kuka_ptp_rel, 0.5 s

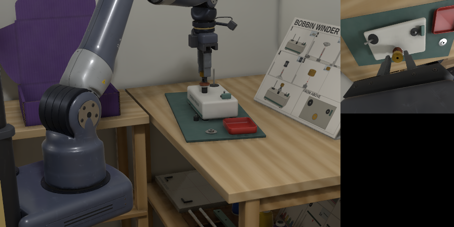R joints -13 42 58 0 80 -143, 599 121 936, 1 0 -100, -41 -91 -1, 38. Torso joints 400. Base. Camera -562 -1095 1337, 61 73 -30, 76 -65 -2

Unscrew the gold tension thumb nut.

PTP_REL {A1 0.03, A2 -0.06, A3 0.14, A4 0.15, A5 -0.22, A6 59.24}
